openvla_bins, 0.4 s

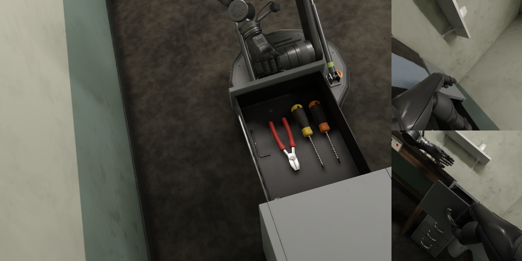R 251 -177 1153, 35 77 53, 25 47 -85, 0, tips 16 46 122, 20 56 126, 5 47 123, -12 50 120, -27 61 109. L 520 -87 861, -98 17 12, -4 -74 68, 96, tips 15 12 123, 21 -106 124, 4 -106 125, -13 -107 122, -28 -104 102. Camera 1021, -18 -44 -88

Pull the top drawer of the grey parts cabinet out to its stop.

127 125 130 128 128 128 0 130 129 128 127 129 129 128 128 128 128 128 128 128 128 128 128 129 128 128 128 128 255 128 128 128 128 128 128 128 128 128 128 128 128 128 128 128
